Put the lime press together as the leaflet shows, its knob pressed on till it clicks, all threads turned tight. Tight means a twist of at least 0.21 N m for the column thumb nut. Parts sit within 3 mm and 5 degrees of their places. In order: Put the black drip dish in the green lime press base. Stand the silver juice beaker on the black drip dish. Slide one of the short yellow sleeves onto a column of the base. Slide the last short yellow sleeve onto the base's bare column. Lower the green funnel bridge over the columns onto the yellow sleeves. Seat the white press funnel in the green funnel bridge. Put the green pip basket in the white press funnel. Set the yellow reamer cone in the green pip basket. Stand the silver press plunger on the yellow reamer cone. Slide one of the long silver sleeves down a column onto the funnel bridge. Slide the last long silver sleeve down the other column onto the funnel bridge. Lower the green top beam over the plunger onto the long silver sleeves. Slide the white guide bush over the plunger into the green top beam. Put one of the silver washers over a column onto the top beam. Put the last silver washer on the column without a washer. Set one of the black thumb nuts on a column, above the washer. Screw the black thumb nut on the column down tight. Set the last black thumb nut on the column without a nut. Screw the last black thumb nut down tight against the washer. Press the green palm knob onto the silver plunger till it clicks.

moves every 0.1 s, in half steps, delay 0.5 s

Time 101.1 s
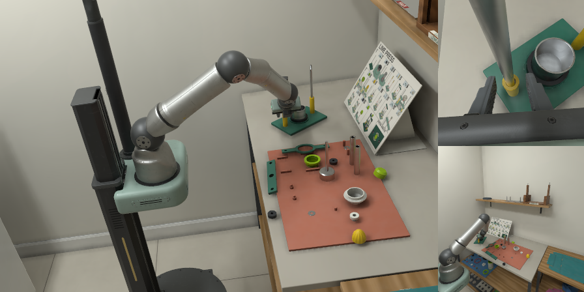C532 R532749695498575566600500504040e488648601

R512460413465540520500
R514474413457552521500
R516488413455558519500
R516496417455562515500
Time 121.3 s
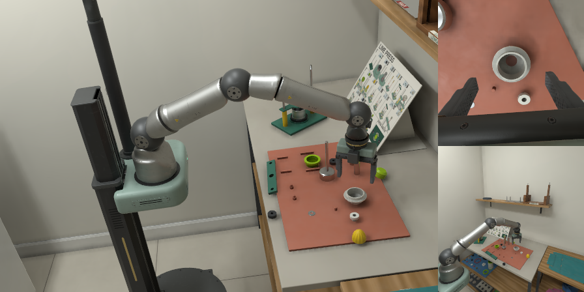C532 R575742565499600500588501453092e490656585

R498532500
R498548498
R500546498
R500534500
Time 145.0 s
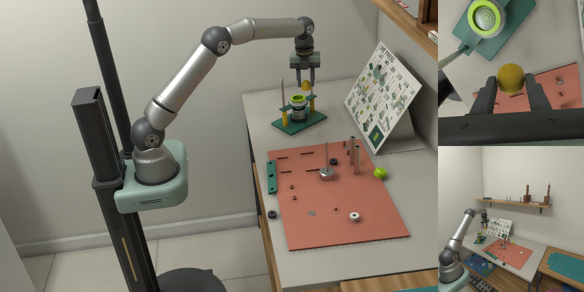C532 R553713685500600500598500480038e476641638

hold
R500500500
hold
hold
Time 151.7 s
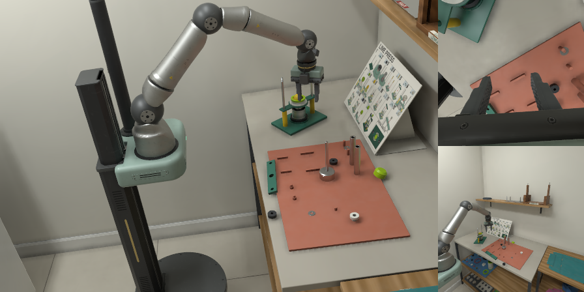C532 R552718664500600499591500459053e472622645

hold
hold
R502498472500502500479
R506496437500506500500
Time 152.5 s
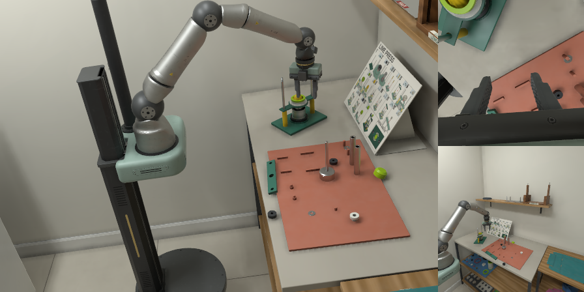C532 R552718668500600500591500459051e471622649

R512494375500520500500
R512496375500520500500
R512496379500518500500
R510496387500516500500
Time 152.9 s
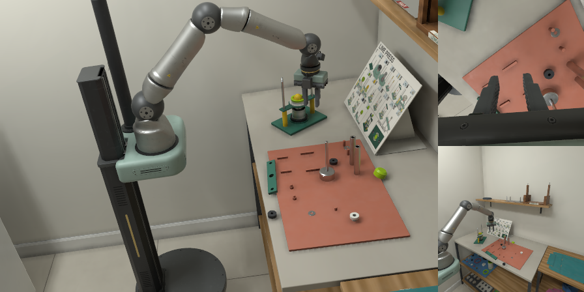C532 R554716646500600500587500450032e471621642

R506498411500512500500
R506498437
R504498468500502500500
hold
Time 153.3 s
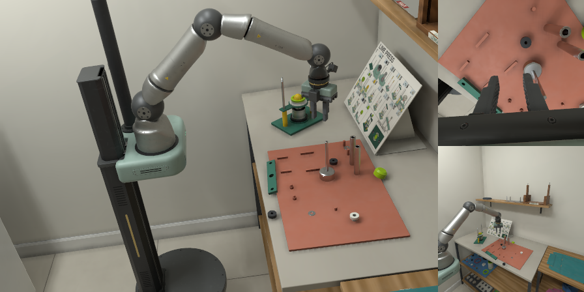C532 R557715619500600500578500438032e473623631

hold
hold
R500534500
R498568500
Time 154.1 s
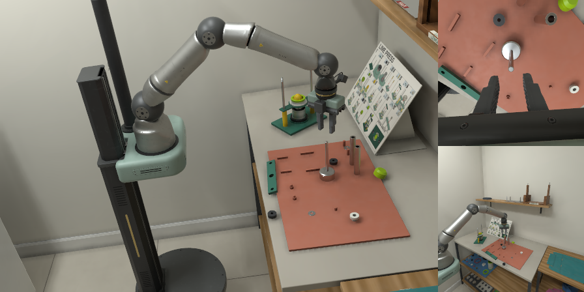C532 R558715601500600500573500432032e475627622

R498514500
hold
hold
hold
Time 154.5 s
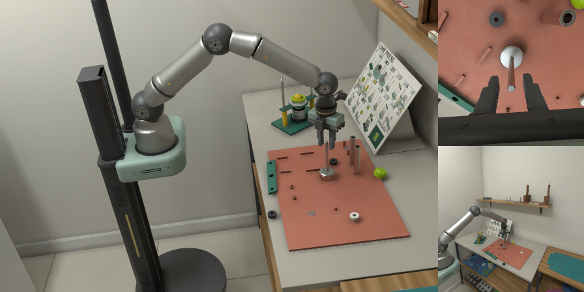C532 R558732601500600500573500432032e480632621

R500500500500500500468
hold
hold
hold
R500484502
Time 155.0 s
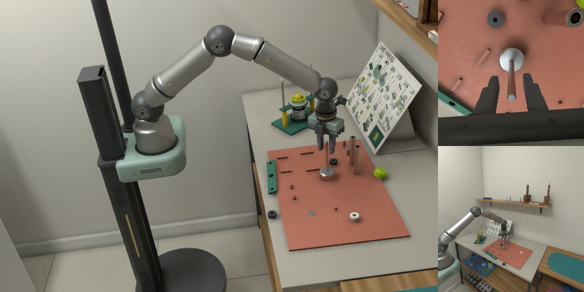C532 R558735601500600500573500432032e481634621

R500456504
R500432522
R493420551
R491422579
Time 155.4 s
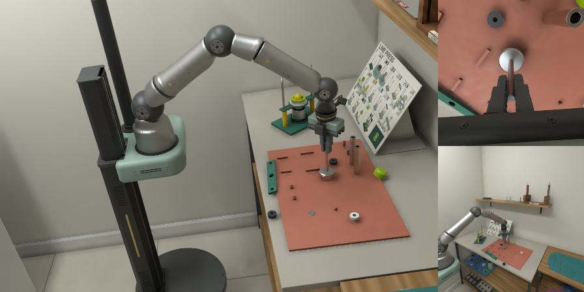C532 R558735601500600500573500432009e481634621

R489430601
R488440613
R486444617
R486446617
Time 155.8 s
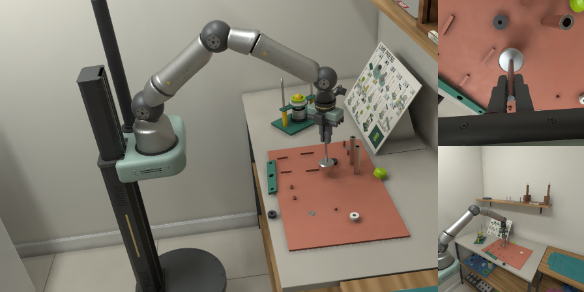C532 R558725604500600500573500432009e478630622

R486448619500498500500
R488450619
R488452619
R488456621
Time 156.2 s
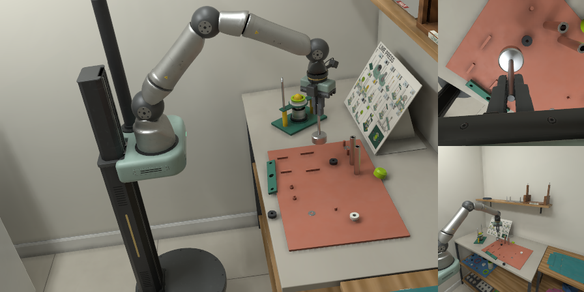C532 R555710627500600500573500432009e471621632

R488462623
R488472625
R489486627
R488502623500498500500
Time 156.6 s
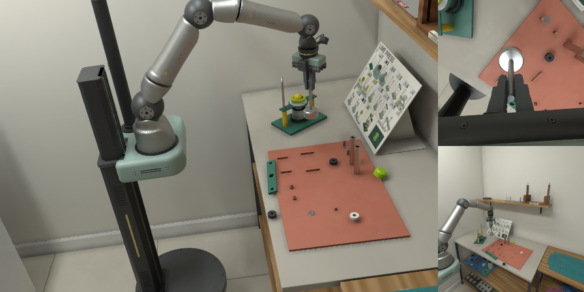C532 R552699653500600500574500433009e466617643

R490520611
R492534585
R495542548
R499532520
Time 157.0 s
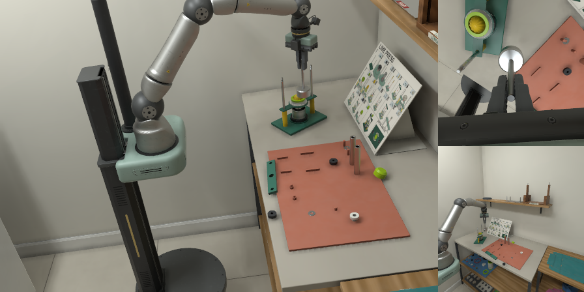C532 R550692681500600500574500433009e465617653

R498514506
hold
hold
hold
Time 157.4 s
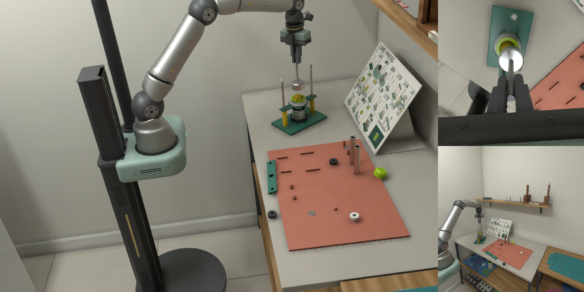C532 R548697702500600499575500433009e467621663

hold
hold
R500500498
hold
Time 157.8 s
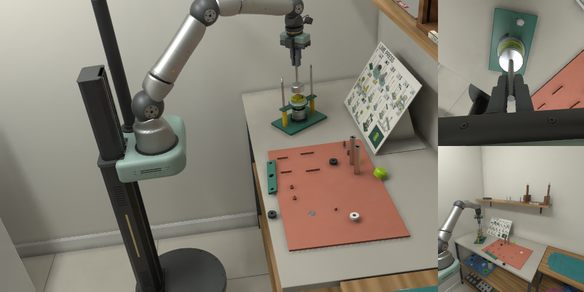C532 R548700704500600500574500433009e468623664

hold
R500498500
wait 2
R500504500
R500508500
R500510498
R498510498
R498510500
R500508502
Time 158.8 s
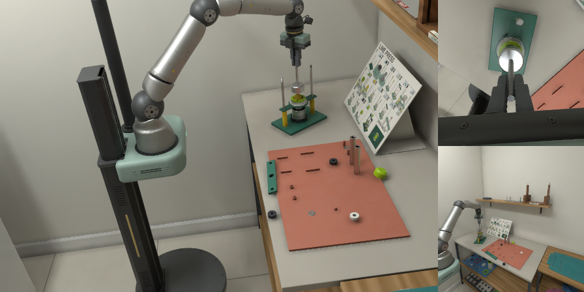C532 R548700703500600500574500433009e468623664

R500510500
R500510500
R500510500
R500510500e498500506
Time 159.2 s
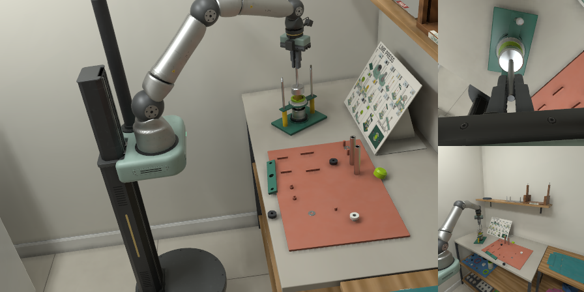C532 R547702703500600500574500433009e469623664

R500510500e498500506
R500510500e500502502
R500510498e500502500
R500508498
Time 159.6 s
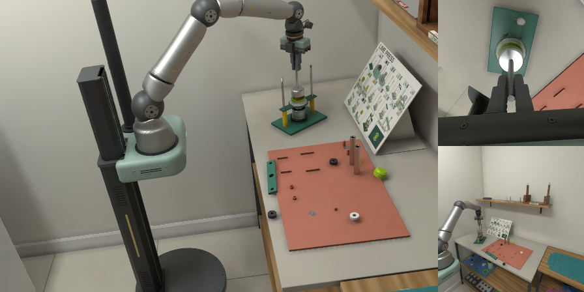C532 R547705703500600500574500433009e469623664

R500504500
R500502500
hold
hold
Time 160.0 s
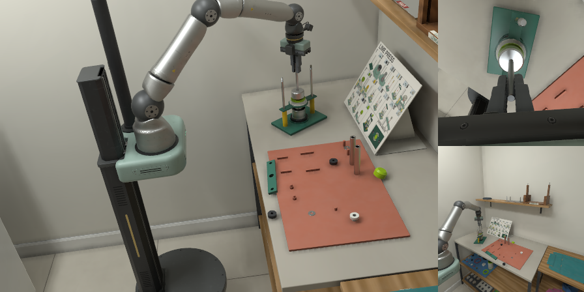C532 R547707703500600500575500433009e469624665

R500502500500500500533
hold
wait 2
R500484500
R500456500
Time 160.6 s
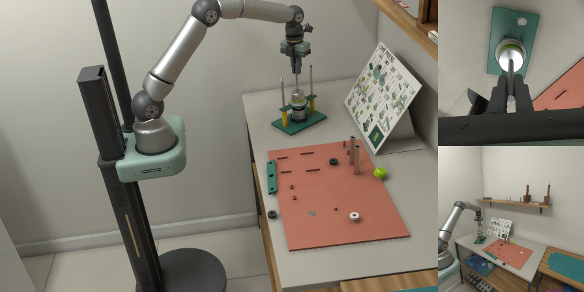C532 R547708703500600500575500433009e469624665

R502434496
R503428492502502498500
R512438471
R526452442502504498500
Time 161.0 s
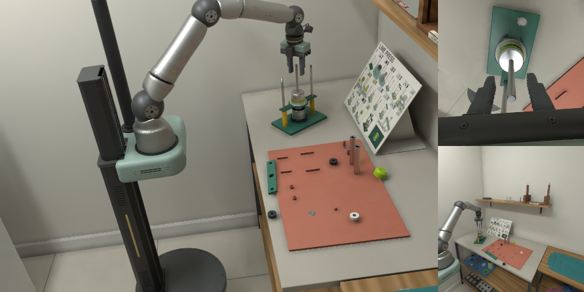C532 R547709703500600500575500433042e469624665

R538474413504506496500
R543498395504508494500
R544518387506510494500
R544536387506512494500
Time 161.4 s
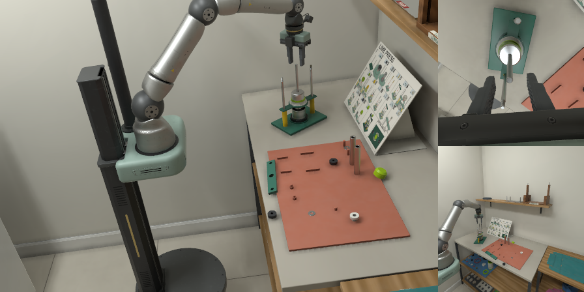C532 R548696702501600500574500433042e467621664

R542548387505512492500
R541554391505512492500
R541556393507512491500
R541558393507512491500
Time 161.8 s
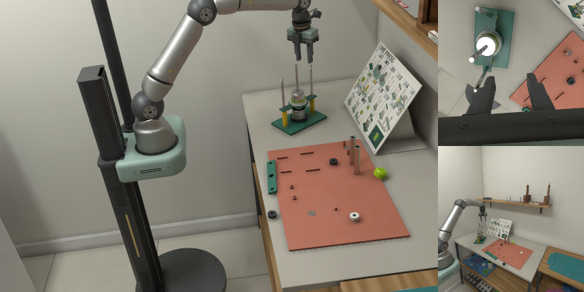C532 R555690685504600502571499430042e467620656

R541558393505510492500
R543556395505510492500
R543556395505510492500
R541554397506508494500
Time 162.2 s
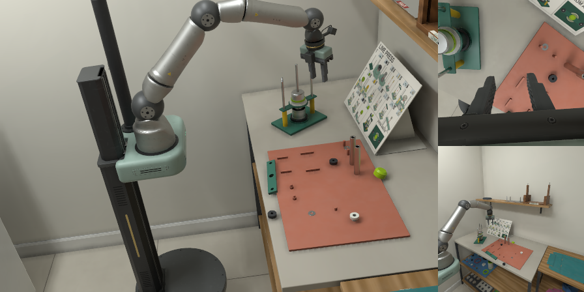C532 R564700660510599506564499424042e471621646

R534548411506506496500
R526536434504504496500
R515522461
R507508483
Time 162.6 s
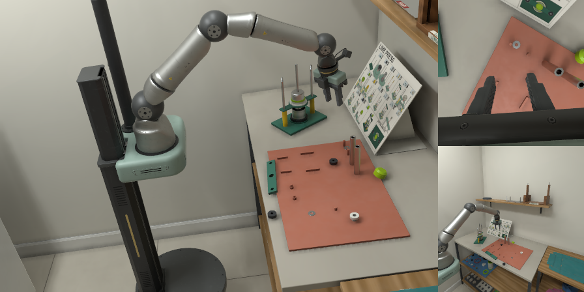C532 R574712637516598510558499418042e478628634

hold
hold
R500500502500502500500
hold
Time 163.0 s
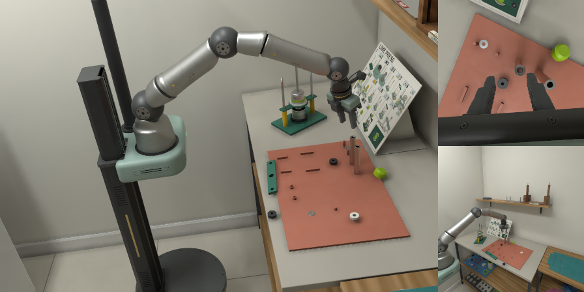C532 R581723617520597513554500416042e484638623

hold
R502532502
R506566504
R508582505
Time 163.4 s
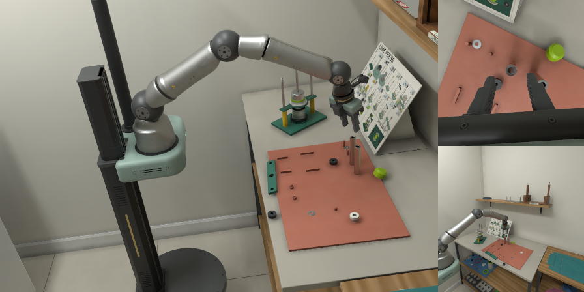C532 R582724615521597513554500416042e485639622

R506574506
R504554504
R504534502
hold
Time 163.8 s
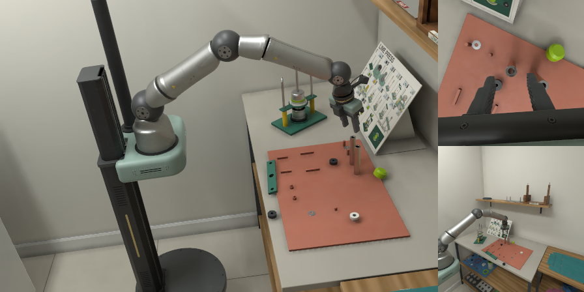C532 R582726616521597513553500415042e486640622

R500504500
R500500500
hold
R500500500498500500460
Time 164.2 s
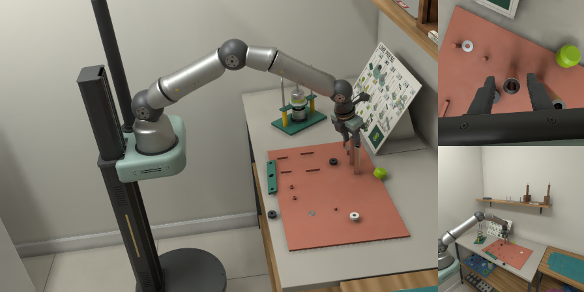C532 R584742617521597513553500415042e490647622

R500500500498500500460
R500500500500500500460
hold
R500494500
R500470500
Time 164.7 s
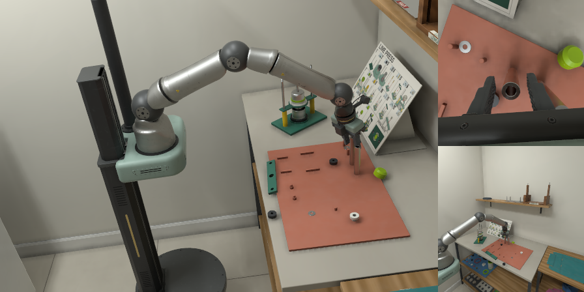C532 R584744617521597513553500415042e491649622

R500440502
R497414514
R492402533
R486402559500498502500
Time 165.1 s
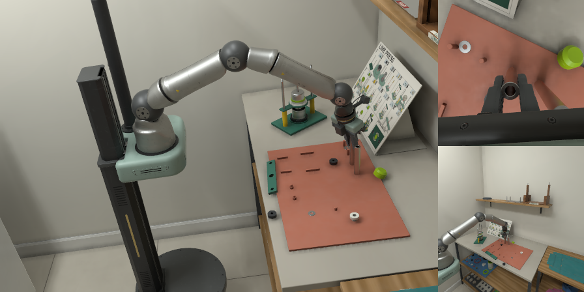C532 R584744617521597513553500415018e491648622

R483408579
R480418592
R479424598
R479426602
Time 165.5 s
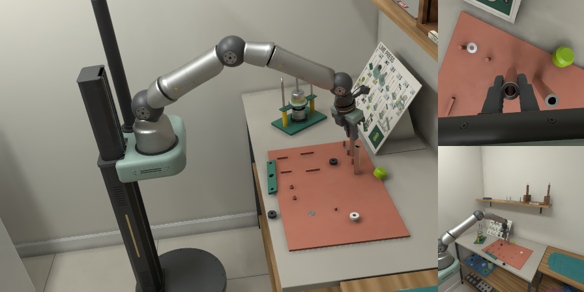C532 R584732618521597513553500415018e488643623

R479428604
R477428604500498500500
R477430604
R479430604
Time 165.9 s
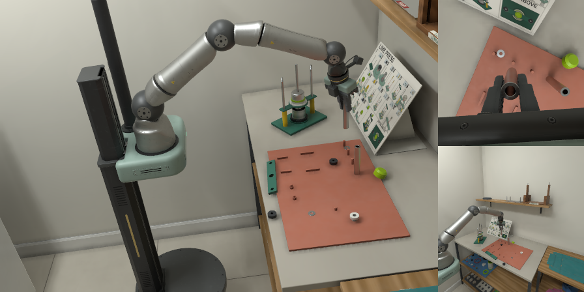C532 R580712634520597513554500416018e481632632

R481432606
R479438608
R478448612500498500500
R476464616
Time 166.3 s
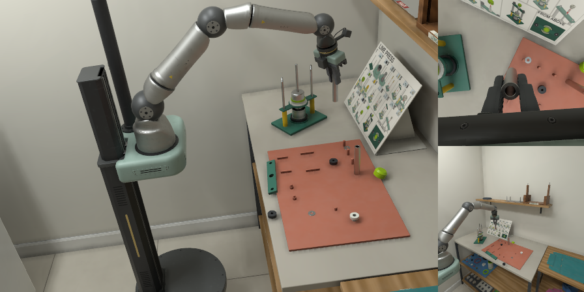C532 R575696657520597513554500416018e474624642

R474480618
R477502610
R480520594
R488532561
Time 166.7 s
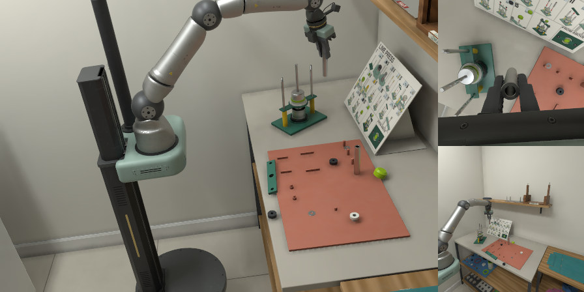C532 R571681680520597513554500416018e471622652

R492536531
R497522510
hold
R500500500
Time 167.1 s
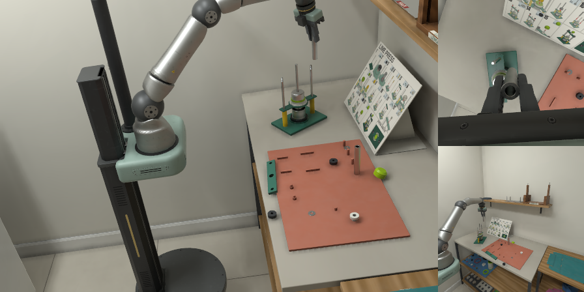C532 R565676705520597513555499416018e470624663

hold
hold
hold
R500502500
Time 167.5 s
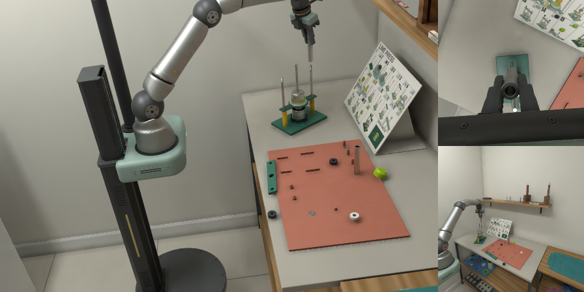C532 R564683714520597513555500416018e470625667

R500506500
R500510500
R500510498502500500500e494498504
R500510498e494498504
R498510500e498498500
R498510500
R500510500
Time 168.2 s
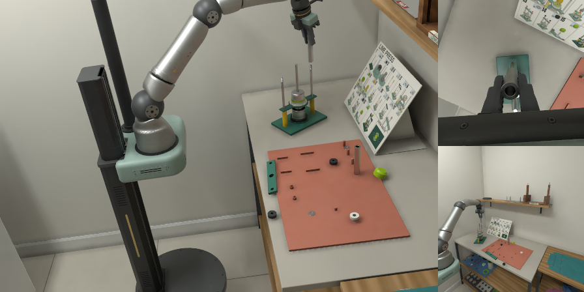C532 R564684714520597513555500416018e470625667

R500510500
R500510500
R500510500
R500510500
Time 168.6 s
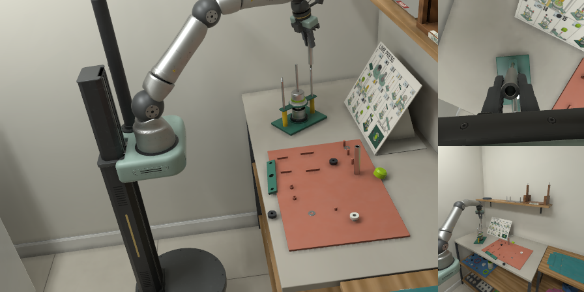C532 R563686714520597514555500416018e470625668

R500510500
R500510500
R500510500
R500510500
